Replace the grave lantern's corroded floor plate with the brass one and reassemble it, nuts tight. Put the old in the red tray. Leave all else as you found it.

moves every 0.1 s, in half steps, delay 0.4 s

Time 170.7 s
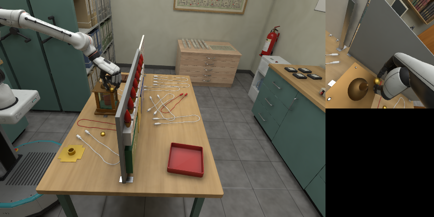C535 R429639498498600491600502500011t520543676i523588677m509562600r486557589l470558580e297549494

Rt496514497i506487496
Rt495515497i505486496
Rt496516497i505486496
Rt497517498i503485497
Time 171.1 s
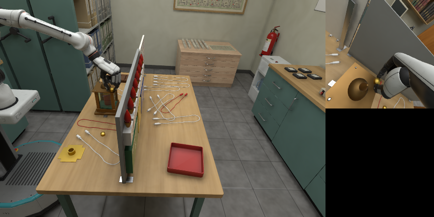C535 R429639498498600491600502500009t519544677i524586678m509562600r486557589l470558580e297549494

Rt499517498i502485496
Ri500486496
Rt496502500i503499500
Rt496498500i505502500
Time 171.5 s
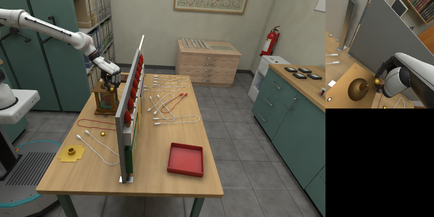C535 R429639498498600491600502500005t510547677i533583678m508562600r486557589l470558580e297549494

Rt497497500i503504500
Rt503494500i497507500
Rt511491500i489510500
Rt517491500i485509500
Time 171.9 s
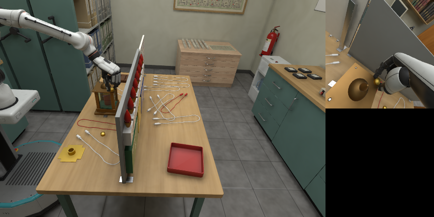C535 R429639498498600491600502500000t503551677i538579678m508562600r486557589l470558580e297549494

Rt515495500i487504500
Rt509502499i493497499
Rt504510498i498490498
Rt502514497i501486497
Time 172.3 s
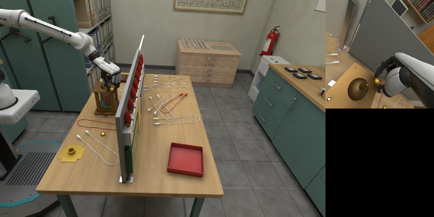C535 R429639498498600491600502500010t509543677i532588678m508562600r486557589l470558580e297549494

Rt498513497i501487497
Ri502488497
Rt497512498i504487497
Rt496513497i505487496
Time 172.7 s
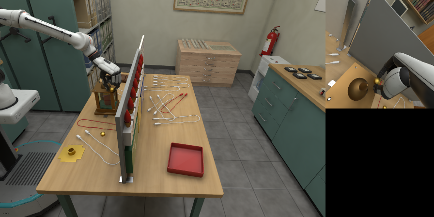C535 R429639498498600491600502500010t521543676i523587677m509562600r486557589l470558580e297549494

Rt495515497i505486496
Rt496516497i505486496
Rt497517498i505485497
Rt499517498i503485497
Rt501516498i500486496
